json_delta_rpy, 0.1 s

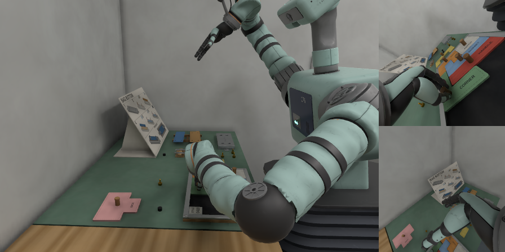R 404 -129 451, 52 50 -70, 39 -86 -33, 81, tips 13 -10 103, 18 89 104, 3 90 105. L 412 5 34, 6 -22 -97, -9 97 -23, 6, tips 13 -29 104, 20 -47 105, 5 -48 105. Base. Camera 396 784 433, 6 -97 -25, -100 -6 0

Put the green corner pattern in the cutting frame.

{"left": {"position": {"x": -0.3, "y": -0.9, "z": -0.3}, "grip": 0.00}}
